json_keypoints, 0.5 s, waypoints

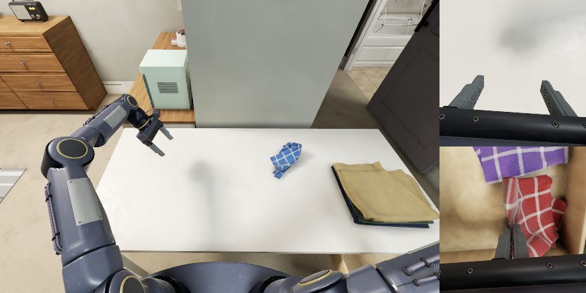R 77 -533 777, 0 -3 -100, -100 1 0, 2. L 626 233 930, -11 -52 -85, -98 21 0, 86. Base. Head 0 49. Camera 51 -1 1577, 66 0 -75, 0 -100 0
{"right": {"points": [77.0, -529.0, 897.2, 88.0, -532.8, 777.3, 65.6, -532.6, 777.3]}, "left": {"points": [639.5, 294.6, 1031.8, 574.1, 243.5, 930.1, 677.8, 221.5, 929.8]}, "base": [0.0, 0.0, 0.000], "head": [0.001, 0.849]}

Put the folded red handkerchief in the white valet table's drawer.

{"right": {"points": [106.5, -528.8, 869.5, 117.3, -533.7, 749.6, 95.5, -533.5, 749.6]}, "left": {"points": [639.5, 295.0, 1031.6, 574.1, 243.9, 930.0, 677.8, 221.8, 929.6]}, "base": [0.0, 0.0, -0.001], "head": [-0.007, 0.849]}
